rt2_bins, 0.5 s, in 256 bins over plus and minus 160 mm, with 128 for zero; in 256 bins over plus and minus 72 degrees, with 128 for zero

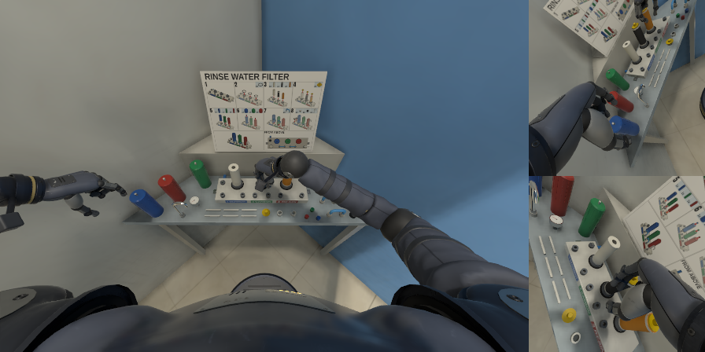R 484 -1 183, 1 0 -100, 77 63 1, 26, tips 15 26 125, 23 68 125, 7 68 126, -10 40 66, -22 39 59. L 348 444 282, 0 0 -100, -78 62 0, 43, tips 15 -8 125, 15 -86 126, 6 -44 74, -10 -40 66, -21 -39 60. Base. Head 0 55. Camera 121 0 737, 57 0 -82, 0 -100 0

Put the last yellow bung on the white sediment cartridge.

0 91 124 51 128 128 129 185 128 128 128 128 128 128 128 128 128 128 128 128 128 128 128 128 128 128 128 128 128 143 128 128 128 128 128 128 128 128 128 128 128 128 128 128 128 128 128 128 128 128
